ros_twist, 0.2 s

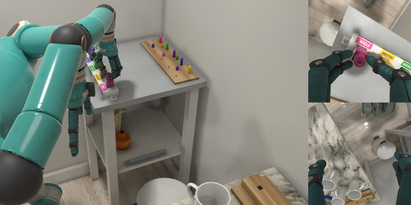R 331 -184 241, 0 0 -100, 0 100 0, 126, tips 0 -75 146, 12 74 147, -12 74 147. L 343 303 85, 0 0 -100, -76 65 0, 26, tips 0 22 145, 12 -21 147, -12 -21 146. Base. Camera 504 -875 847, 1 80 -60, 100 0 2

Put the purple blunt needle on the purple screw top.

right_twist: {linear: {x: 0.000, y: 0.000, z: 0.000}, angular: {x: 0.00, y: 0.00, z: 0.00}}
right_gripper: {position: 0.126}
right_thumb: {thumb_x: 0.000, thumb_y: 0.000, thumb_z: 0.000}
right_index: {index_x: 0.000, index_y: 0.000, index_z: 0.000}
right_middle: {middle_x: 0.000, middle_y: 0.000, middle_z: 0.000}
left_twist: {linear: {x: 0.013, y: 0.008, z: 0.054}, angular: {x: 0.00, y: 0.00, z: 0.04}}
left_gripper: {position: 0.027}
left_thumb: {thumb_x: 0.000, thumb_y: 0.000, thumb_z: 0.000}
left_index: {index_x: 0.000, index_y: 0.000, index_z: 0.000}
left_middle: {middle_x: 0.000, middle_y: 0.000, middle_z: 0.000}
cmd_vel: {linear: {x: 0.000, y: 0.000}, angular: {z: 0.00}}
